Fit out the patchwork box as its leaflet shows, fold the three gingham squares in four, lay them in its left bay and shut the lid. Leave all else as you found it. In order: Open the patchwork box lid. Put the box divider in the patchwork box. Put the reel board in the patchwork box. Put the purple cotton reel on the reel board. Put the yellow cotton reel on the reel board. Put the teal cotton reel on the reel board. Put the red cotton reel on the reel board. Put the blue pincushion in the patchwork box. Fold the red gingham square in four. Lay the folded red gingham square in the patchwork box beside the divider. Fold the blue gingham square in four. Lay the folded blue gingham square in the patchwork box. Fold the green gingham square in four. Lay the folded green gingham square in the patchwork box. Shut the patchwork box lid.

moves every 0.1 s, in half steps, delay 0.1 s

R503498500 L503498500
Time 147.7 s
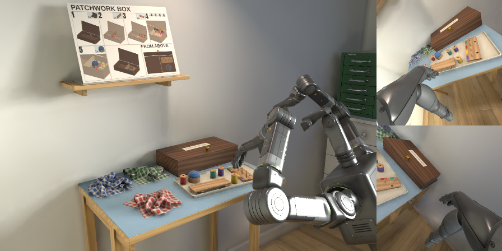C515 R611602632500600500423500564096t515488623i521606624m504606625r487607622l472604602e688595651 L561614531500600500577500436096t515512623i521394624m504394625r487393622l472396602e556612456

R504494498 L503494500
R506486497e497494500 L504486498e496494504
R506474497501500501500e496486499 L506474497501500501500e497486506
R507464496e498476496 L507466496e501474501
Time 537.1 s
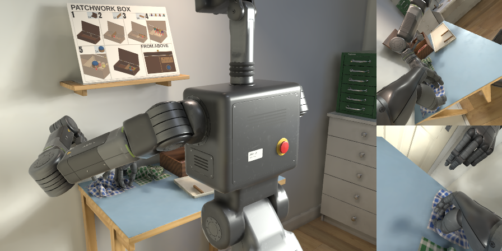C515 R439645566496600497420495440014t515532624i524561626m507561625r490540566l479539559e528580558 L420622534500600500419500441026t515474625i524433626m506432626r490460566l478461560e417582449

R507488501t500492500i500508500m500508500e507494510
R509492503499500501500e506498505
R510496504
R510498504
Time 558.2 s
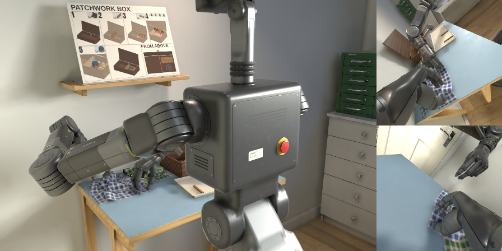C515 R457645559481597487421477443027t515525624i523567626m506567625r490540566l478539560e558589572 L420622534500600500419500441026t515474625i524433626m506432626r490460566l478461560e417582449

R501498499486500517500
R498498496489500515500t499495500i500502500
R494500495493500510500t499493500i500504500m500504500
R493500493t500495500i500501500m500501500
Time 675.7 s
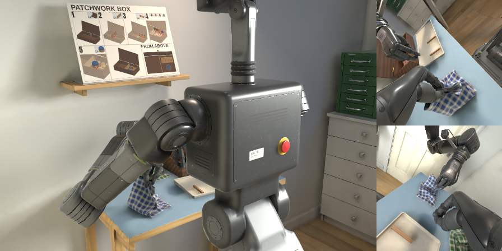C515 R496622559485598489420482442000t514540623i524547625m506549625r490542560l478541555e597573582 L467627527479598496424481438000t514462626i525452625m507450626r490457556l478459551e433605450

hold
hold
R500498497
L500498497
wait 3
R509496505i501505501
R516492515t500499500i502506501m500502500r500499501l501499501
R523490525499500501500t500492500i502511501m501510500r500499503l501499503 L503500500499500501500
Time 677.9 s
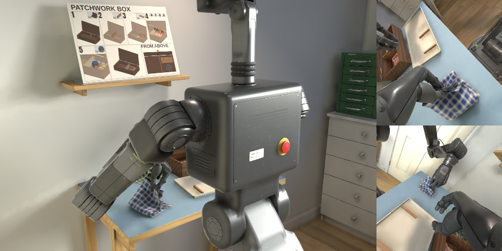C515 R510617575483598487421479443026t515526624i524567625m506567625r490540566l479539559e609570580 L472633531466593486428465441000t514462626i525452625m507449626r490457556l478459551e437607461

L507516507496500507500
L507516507496500507500
L507516507495500506500
L507514504495500506500
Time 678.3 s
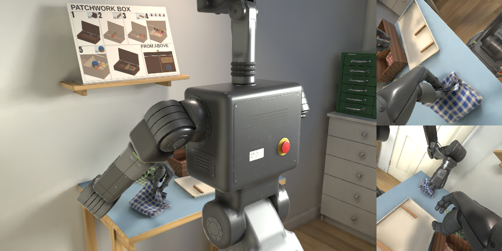C515 R510617575483598487421479443026t515526624i524567625m506567625r490540566l479539559e609570580 L473637533461590483430458442000t514462626i525452625m507449626r490457556l478459551e440608465

L506512503496500507500
L503508503
L501506501499500501500
hold
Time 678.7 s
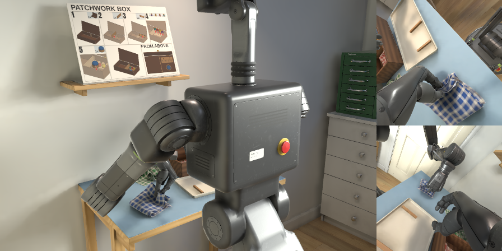C515 R510617575483598487421479443026t515526624i524567625m506567625r490540566l479539559e609570580 L474640534457588480432453443000t514462626i525452625m507449626r490457556l478459551e441608468

hold
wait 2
L501496499
L503496500t502481493i497507497m499507496r500501502l500501501
L503496500504500496500t501494497i499497500m500498498r500502506l501501503
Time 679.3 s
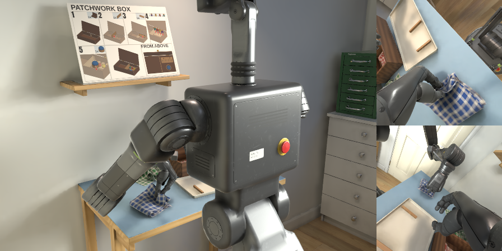C515 R510617575483598487421479443026t515526624i524567625m506567625r490540566l479539559e609570580 L475640534457588479432453444000t514462626i525452625m507449626r490457556l478459551e442608468

L503496500507500493500t501507498i500488501m500488499r500501506l501502507
L501498499505500494500t501509499i501484501m500486500r500502508l501501505
L501498499504500496500t501511500i500484499m500488501r500501505l500501503
L503500500t500506500i500492499m500495500r500501503l500500502
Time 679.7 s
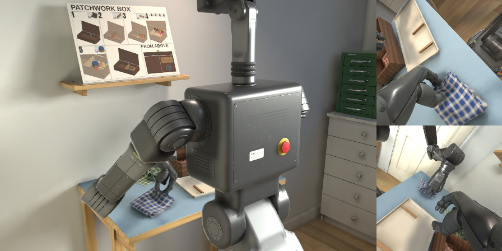C515 R510617575483598487421479443026t515526624i524567625m506567625r490540566l479539559e609570580 L475640535460590482430458442014t515468624i524440626m506438625r490459564l479461557e442609467

L504500501501500496500t500501500m500499500r500500501
L506502503504500493500i500501500r500500501l500500502
L506500503507500493500
L507500504507500493500
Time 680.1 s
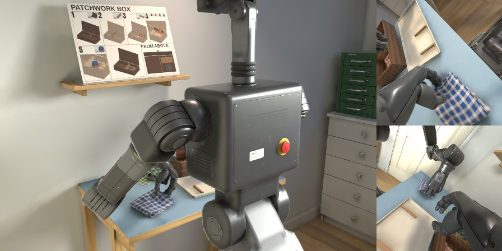C515 R510617575483598487421479443026t515526624i524567625m506567625r490540566l479539559e609570580 L477641536464592484429462441021t515471624i524435625m506435625r490460566l478461559e442609466

L509500505507500490500
L513500507508500488500
L514500508509500487500
L516500509509500487500
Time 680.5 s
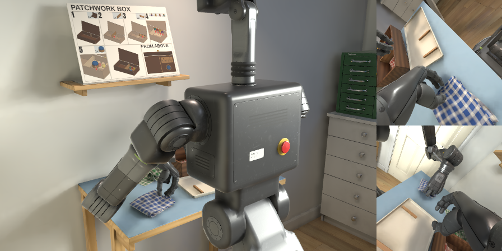C515 R510617575483598487421479443026t515526624i524567625m506567625r490540566l479539559e609570580 L479641538471595489426470439020t515471624i524436625m506435625r490460566l478461559e443611464

L516500509511500485500
L514496508508500488500
L511488505505500491500
L511474502
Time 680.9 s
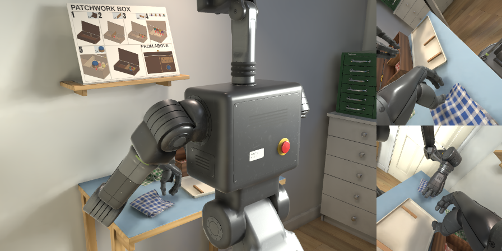C515 R510617575483598487421479443026t515526624i524567625m506567625r490540566l479539559e609570580 L483641540479598495424480438020t515471624i524436625m506435625r490460566l478461559e444612462

L510462498
L507458496501500499500
L504462493503500497500
L501470487504500493500
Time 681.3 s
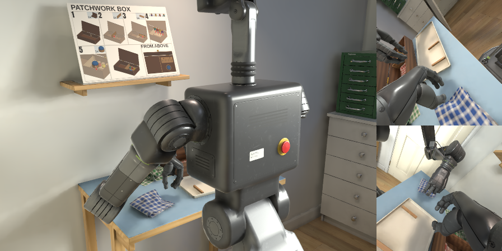C515 R510617575483598487421479443026t515526624i524567625m506567625r490540566l479539559e609570580 L485634540481598497424483438020t515471624i524436625m506435625r490460566l478461559e444612464

L495474482504500490500
L491478475504502487500
L486480471504502487500
L483482468505500489500
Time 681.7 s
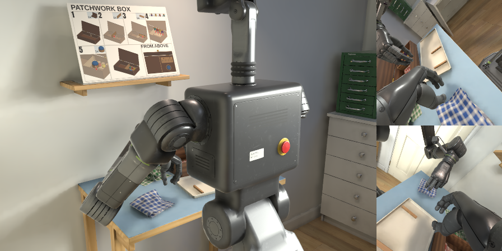C515 R510617575483598487421479443026t515526624i524567625m506567625r490540566l479539559e609570580 L484629536489599500422491438020t515471624i524436625m506435625r490460566l478461559e442611461

L480482465505500489500
L478482463502502489500
L476482461504502487500
L475486463504500487500
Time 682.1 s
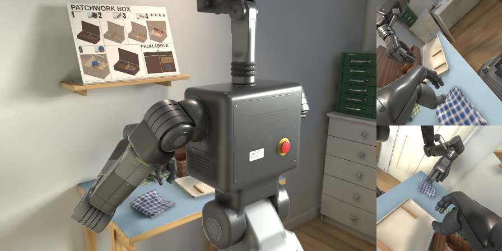C515 R510617575483598487421479443026t515526624i524567625m506567625r490540566l479539559e609570580 L480625529497600503421500438020t515471624i524436625m506435625r490460566l478461559e439611452

L472488463505500489500
L472488466504500490500
L471490467502502489500
L471492473502502489500
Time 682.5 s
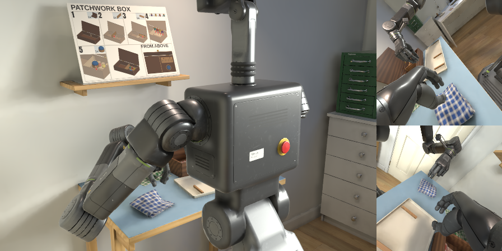C515 R509617575483598487421479443026t515526624i524567625m506567625r490540566l479539559e609570580 L475623522506600507422508438020t515471624i524436625m506435625r490460566l478461559e436610440

L471494475504500490500
L471494478
L471494478501500499500
L471494478501500499500
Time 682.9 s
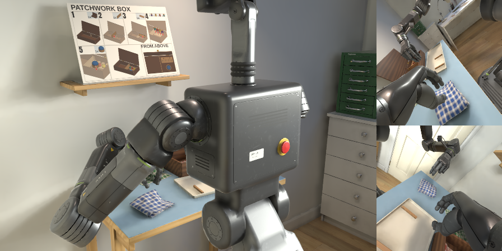C515 R509617575483598487421479443026t515526624i524567625m506567625r490540566l479539559e609570580 L469621517511599509422514439020t515471624i524436625m506435625r490460566l478461559e434608431

L472494477
L471494478501500499500
L471496478501500499500
L471496478500500497500
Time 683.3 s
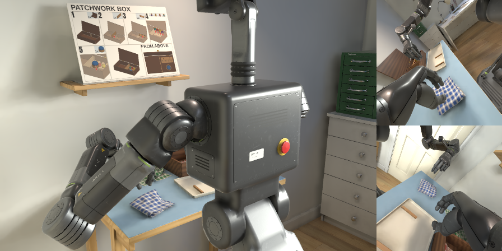C515 R509617575483598488421479443026t515526624i524567625m506567625r490540566l479539559e609570580 L464620513512599510422516439020t515471624i524436625m506435625r490460566l478461559e432605425

L471494478
L470496477501500499500
L470496477503500497500
L471498478
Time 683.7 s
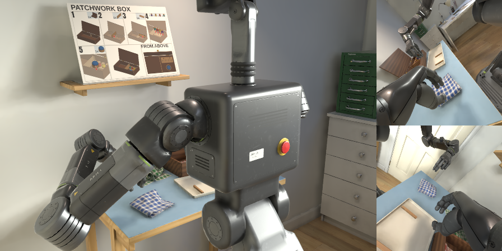C515 R509617575483598488421479443026t515526624i524567625m506567625r490540566l479539559e609570580 L457620508514598511423518439020t515471624i524436625m506435625r490460566l478461559e431601419

L472498480
L477498484501500499500
L478496485
L483498486
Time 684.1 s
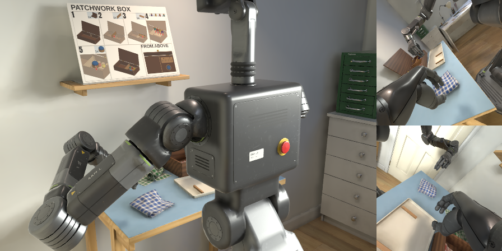C515 R509617574483598488421479443026t515526624i524567625m506567625r490540566l479539559e609570580 L451619504516598512423520440020t515471624i524436625m506435625r490460566l478461559e431599414

L484498488
L487500491
L491500492
L494498495501500499500
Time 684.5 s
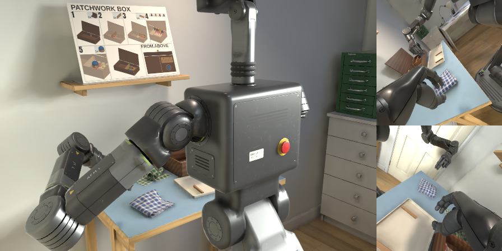C515 R509617574483598488421479443026t515526624i524567625m506567625r490540566l479539559e609570580 L448619502516598512423520440020t515471624i524436625m506435625r490460566l478461559e431597411

L497498497
hold
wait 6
R498500496 L493498499
R496500493 L486496495
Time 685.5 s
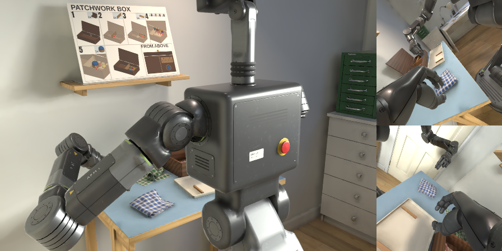C515 R509617574483598488421479443026t515526624i524567625m506567625r490540566l479539559e609570580 L447619501516598513423521440020t515471624i524436625m506435625r490460566l478461559e431596410

R490502488501498499500 L476494491
R484502479 L468494487500500497500
R476504472501498499500 L463496484
R472506466503498497500 L463496484501502499500
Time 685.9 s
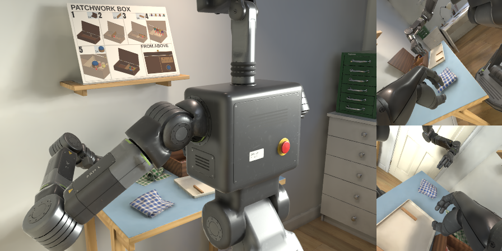C515 R507618572484598488421480442026t515526624i524567625m506567625r490540566l479539559e607570580 L442618500517598513423521440020t515471624i524436625m506435625r490460566l478461559e430595409

R466508460504498496500e466500510 L463494484
R463510457504498496500e461500510 L464494486501500499500
R462512456503498497500e459502508 L464494486
R463512455503498497500 L467494486501500499500
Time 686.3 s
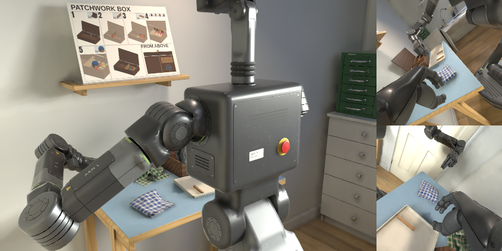C515 R500620564487599490421484440026t515526624i524567625m506567625r490540566l479539559e600571582 L434618496518597514423523440020t515471624i524436625m506435625r490460566l478461559e429592408

R463512455503496497500 L473494488
R462512456504496496500 L481496494
R462512456504498496500 L491496497
R462510456503498497500
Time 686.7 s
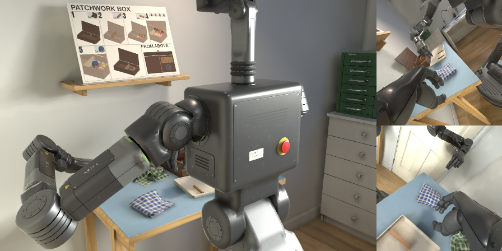C515 R492623554490599492423488438026t515526624i524567625m506567625r490540566l479539559e590572583 L428617494519597515423524441020t515471624i524436625m506435625r490460566l478461559e429591407

R463512455503498497500
R463514457504498496500 L503498500
R463514457504498496500
R462514456504496496500e439500495
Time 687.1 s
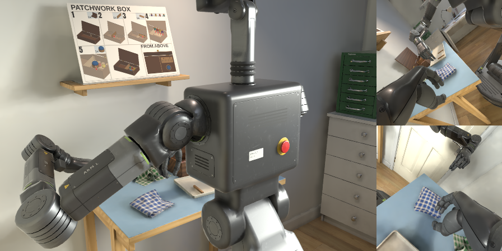C515 R484626545494600494423491437026t515526624i524567625m506567625r490540566l479539559e579574583 L428617494519597515423524441020t515471624i524436625m506435625r490460566l478461559e429591407

R459512453504496496500
R456510450504498496500
R456510448504498496500
R456512450506498497500
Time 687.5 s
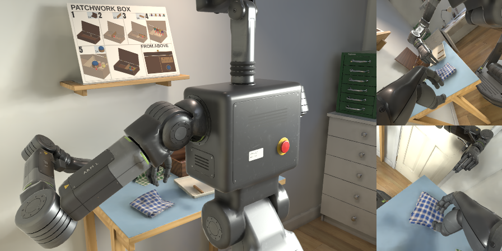C515 R475629535498600497424496435026t515526624i524567625m506567625r490540566l479539559e565575581 L428617494519597515423524441020t515471624i524436625m506435625r490460566l478461559e429591407

R456514450506496497500
R459516453504496496500
R463518460504498496500
R469518468504498496500e451500476
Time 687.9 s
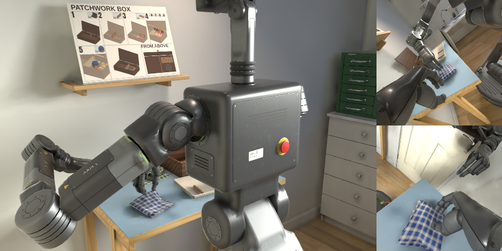C515 R465632524501600501426501433026t515526624i524567625m506567625r490540566l479539559e551576576 L428617494519597515423524441020t515471624i524436625m506435625r490460566l478461559e429591407

R479522478503498497500
R487524488503498500500
R494528492
R496526496
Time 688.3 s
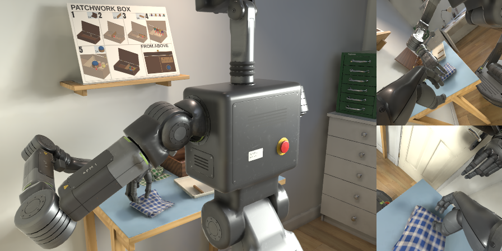C515 R460637519504600503427505432026t515526624i524567625m506567625r490540566l479539559e543578571 L428617494519597515423524441020t515471624i524436625m506435625r490460566l478461559e429591407

R499520499500500500500
R501512499
R501508499
R503506500
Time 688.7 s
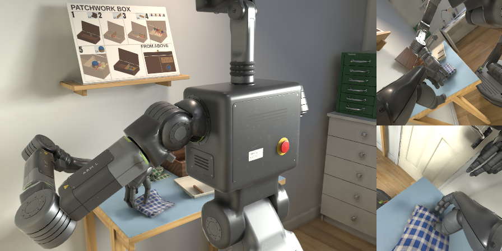C515 R459642519504600503427505432026t515526624i524567625m506567625r490540566l479539559e542580569 L428617494519597515423524441020t515471624i524436625m506435625r490460566l478461559e429591407

R503508500
R503510500
R500510500
R500508500
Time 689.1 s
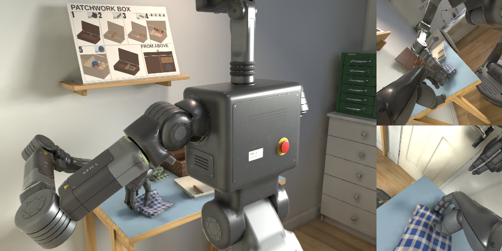C515 R459644519504600503427505432026t515526624i524567625m506567625r490540566l479539559e542581569 L428617494519597515423524441020t515471624i524436625m506435625r490460566l478461559e429591407

R503506500
R503506500
hold
hold
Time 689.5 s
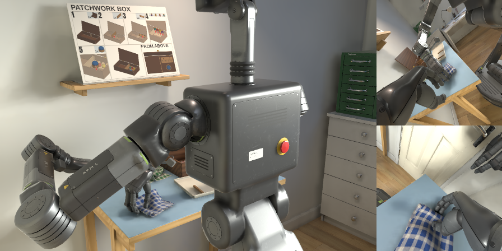C515 R459646519504600503427505432026t515526624i524567625m506567625r490540566l479539559e542582568 L428617494519597515423524441020t515471624i524436625m506435625r490460566l478461559e429591407

hold
Rt500502500
R503500503t501507499i500498500m500497500r500500499l500500499
Rt501514497i499495499m500494498r500500497l500500497
Ri499494499m500494498l501500497
R504500501t501513496i499493499m500494498r500500497
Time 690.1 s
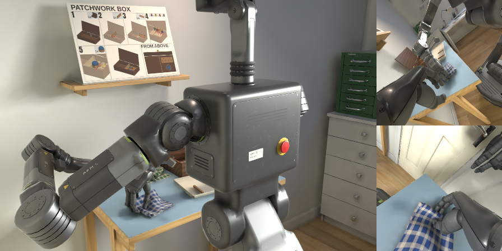C515 R459646519504600503427505432014t516535623i523564624m506563624r490540564l478539558e542583568 L428617494519597515423524441020t515471624i524436625m506435625r490460566l478461559e429591407

Rt501509497i500495499m500495499r500500497l501501498
Ri500496499l501501498
Rt500504499i500497499m500497499r500500497l500500498
R504498501t500504499i499496499m500496499r500500497l500500498
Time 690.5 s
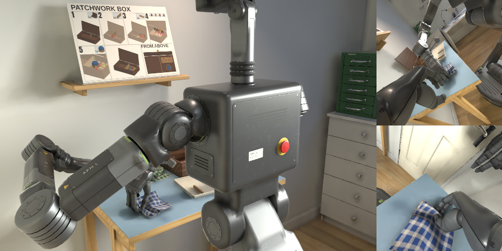C515 R460646519504600503427505432001t516543620i523559624m506559623r490540561l479540555e543583568 L428617494519597515423524441020t515471624i524436625m506435625r490460566l478461559e429591407

Rl500500498
Rt500503500i500497500m500497500r500501497l500501498
R501498501t500504499i500496499m500497499l500501498
R503498503t500506499i500495499m499495499
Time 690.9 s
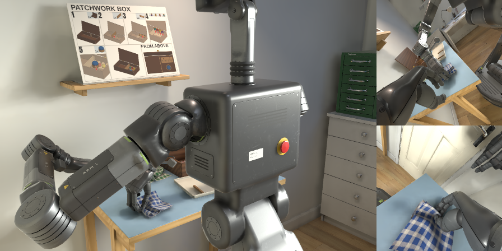C515 R460646519504600503427505432000t516543621i523559624m506558624r490540558l479540553e543583569 L428617494519597515423524441020t515471624i524436625m506435625r490460566l478461559e429591407

R506498505t500507497i499494498r499501499l500501499
R509500505m500494498
R509500505t501508497r499501499
Ri499494498r500502499
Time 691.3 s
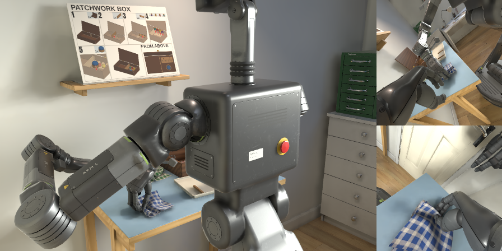C515 R461646520504600503427505432000t516543621i523558624m506557624r490542556l478542551e544583569 L428617494519597515423524441020t515471624i524436625m506435625r490460566l478461559e429591407

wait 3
Ri499493498
hold
hold
R501498501m499494498
R501494501
R503486500
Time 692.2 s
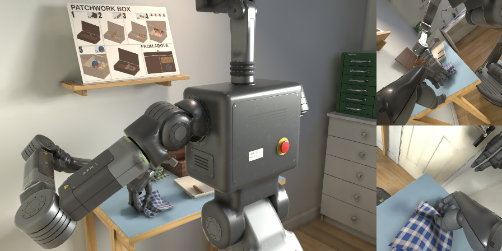C515 R461646520504600503427505432000t516543622i523558625m507558624r490543556l478542551e544583569 L428617494519597515423524441020t515471624i524436625m506435625r490460566l478461559e429591407

R504480501t500509497
R504474501m500494497
R504470501
R506466503i499493498
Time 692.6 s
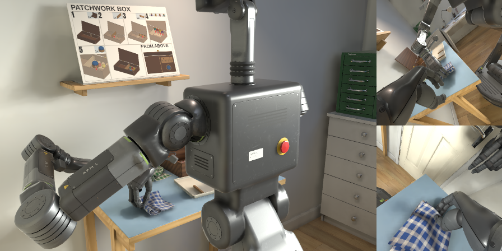C515 R461643521504600503427505432000t516543622i523558625m506557625r490543556l478542551e545581570 L428617494519597515423524441020t515471624i524436625m506435625r490460566l478461559e429591407

R507464504e500476511
R509464505
R509466505499502501500t501510496m499493497
R509466505497502503500
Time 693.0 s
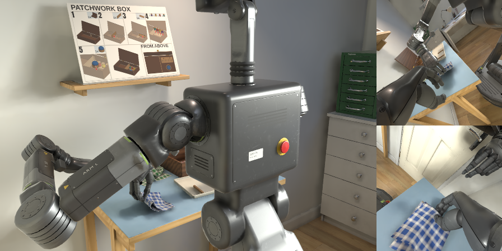C515 R462636521504600504427505432000t516543622i523558625m507557625r490543556l478542551e545577573 L428617494519597515423524441020t515471624i524436625m506435625r490460566l478461559e429591407

R510466507496502504500
R513468509495502506500i499492497
R512468511495504506500
R512468514495504506500
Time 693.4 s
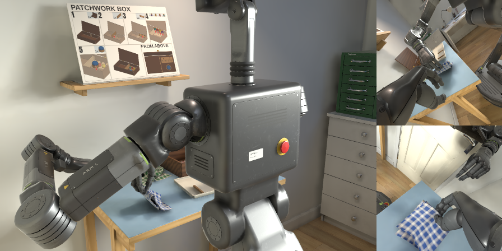C515 R464629523500600501426501433000t516543622i523558625m506557625r490543556l478542551e549575575 L428617494519597515423524441020t515471624i524436625m506435625r490460566l478461559e429591407

R512468514495502506500
R515470517495502506500
R515470517495502506500
R515472519495504506500
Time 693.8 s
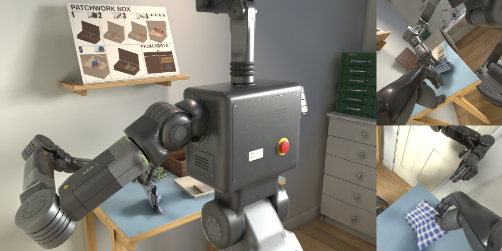C515 R466623525496600497425495435000t516543622i523558625m506557625r490543556l478542551e555573578 L428617494519597515423524441020t515471624i524436625m506435625r490460566l478461559e429591407

R516470521495504506500
R518472519495502506500
R516472521495502506500
R518476522495504506500e531490510
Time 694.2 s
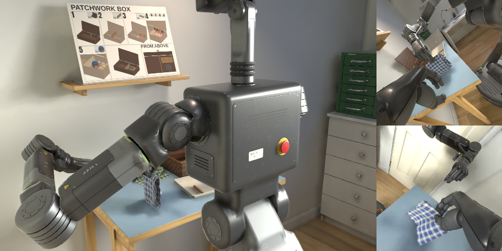C515 R468618529492599494423490437000t516543622i523558625m506557625r490543556l478542551e561572581 L428617494519597515423524441020t515471624i524436625m506435625r490460566l478461559e429591407

R518476522495504506500
R516480518496502504500
R510484515
R509490511499500501500
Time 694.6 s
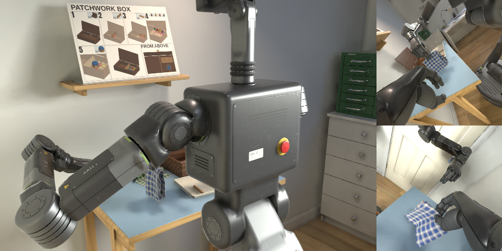C515 R472612534487599490422484439000t516543622i523558625m506557625r490543556l478542551e567571582 L428617494519597515423524441020t515471624i524436625m506435625r490460566l478461559e429591407

R506492508
R504496501499500501500
R503496500
hold
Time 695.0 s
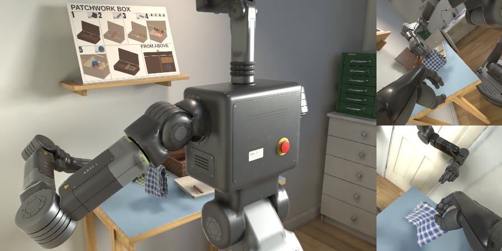C515 R472611535487598489423483439000t516543622i523558625m506557625r490543556l478542551e569571583 L428617494519597515423524441020t515471624i524436625m506435625r490460566l478461559e429591407

hold
hold
hold
hold
